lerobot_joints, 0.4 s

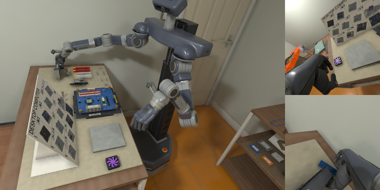R joints 59 74 -90 40 45 -57 76, 558 -647 32, 12 2 -99, 20 -98 0, 20, tips 17 22 106, 17 72 108, 7 43 74, -10 40 66, -21 39 59. L joints 72 45 -46 116 46 -102 4, 431 352 182, 0 -1 -100, -100 0 0, 4, tips 18 -33 107, 18 -61 108, 6 -43 74, -10 -40 66, -21 -39 59. Torso joints 539. Base. Camera 822 796 797, -52 -62 -58, -82 56 14
{"right_j1.pos": 59.4, "right_j2.pos": 74.1, "right_j3.pos": -90.2, "right_j4.pos": 39.8, "right_j5.pos": 45.4, "right_j6.pos": -57.0, "right_j7.pos": 76.4, "right_grip.pos": 21, "right_thumb_x.pos": 16.8, "right_thumb_y.pos": 22.2, "right_thumb_z.pos": 106.4, "right_index_x.pos": 16.8, "right_index_y.pos": 71.7, "right_index_z.pos": 108.2, "right_middle_x.pos": 6.6, "right_middle_y.pos": 43.3, "right_middle_z.pos": 74.3, "right_ring_x.pos": -9.6, "right_ring_y.pos": 39.9, "right_ring_z.pos": 66.0, "right_little_x.pos": -21.2, "right_little_y.pos": 39.0, "right_little_z.pos": 59.5, "left_j1.pos": 71.8, "left_j2.pos": 44.7, "left_j3.pos": -46.1, "left_j4.pos": 115.9, "left_j5.pos": 46.5, "left_j6.pos": -101.6, "left_j7.pos": 4.3, "left_grip.pos": 4, "left_thumb_x.pos": 17.8, "left_thumb_y.pos": -33.3, "left_thumb_z.pos": 106.8, "left_index_x.pos": 17.9, "left_index_y.pos": -61.0, "left_index_z.pos": 108.3, "left_middle_x.pos": 5.8, "left_middle_y.pos": -42.9, "left_middle_z.pos": 73.7, "left_ring_x.pos": -9.7, "left_ring_y.pos": -39.9, "left_ring_z.pos": 66.0, "left_little_x.pos": -21.0, "left_little_y.pos": -39.1, "left_little_z.pos": 59.2, "t1.pos": 539.3, "forward.pos": 0.0, "left.pos": 0.0, "turn_left.pos": 0.0}

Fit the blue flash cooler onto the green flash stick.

{"right_j1.pos": 59.0, "right_j2.pos": 73.9, "right_j3.pos": -90.2, "right_j4.pos": 39.1, "right_j5.pos": 45.4, "right_j6.pos": -56.7, "right_j7.pos": 76.2, "right_grip.pos": 21, "right_thumb_x.pos": 16.9, "right_thumb_y.pos": 22.1, "right_thumb_z.pos": 106.4, "right_index_x.pos": 16.8, "right_index_y.pos": 71.8, "right_index_z.pos": 108.1, "right_middle_x.pos": 6.6, "right_middle_y.pos": 43.3, "right_middle_z.pos": 74.4, "right_ring_x.pos": -9.6, "right_ring_y.pos": 39.9, "right_ring_z.pos": 66.2, "right_little_x.pos": -21.0, "right_little_y.pos": 39.5, "right_little_z.pos": 59.4, "left_j1.pos": 71.8, "left_j2.pos": 44.7, "left_j3.pos": -46.1, "left_j4.pos": 116.0, "left_j5.pos": 46.3, "left_j6.pos": -101.6, "left_j7.pos": 4.4, "left_grip.pos": 4, "left_thumb_x.pos": 17.7, "left_thumb_y.pos": -33.4, "left_thumb_z.pos": 106.8, "left_index_x.pos": 17.9, "left_index_y.pos": -60.4, "left_index_z.pos": 108.2, "left_middle_x.pos": 5.7, "left_middle_y.pos": -43.1, "left_middle_z.pos": 74.1, "left_ring_x.pos": -9.8, "left_ring_y.pos": -40.0, "left_ring_z.pos": 65.6, "left_little_x.pos": -20.5, "left_little_y.pos": -39.5, "left_little_z.pos": 58.4, "t1.pos": 539.3, "forward.pos": 0.0, "left.pos": 0.2, "turn_left.pos": 0.0}
